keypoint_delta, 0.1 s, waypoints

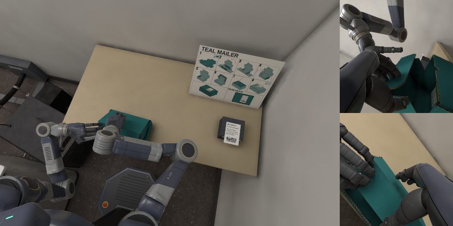R -245 851 201, 1 100 -8, -10 8 99, 96, tips 15 -10 124, 21 101 126, 4 104 125, -12 104 122, -27 101 104. L -332 887 201, 79 53 31, -62 66 43, 43, tips 14 -14 124, 21 -69 125, 4 -74 126, -12 -75 122, -28 -68 109. Base. Camera 1883, 0 95 32, 100 0 0

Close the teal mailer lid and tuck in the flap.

R477527515502497496502501495t500500500i500503499m500498501r500499500l500502500 L500500500503498498498504502t500499500i500500500m500503499r500501499l500500500 B500500500
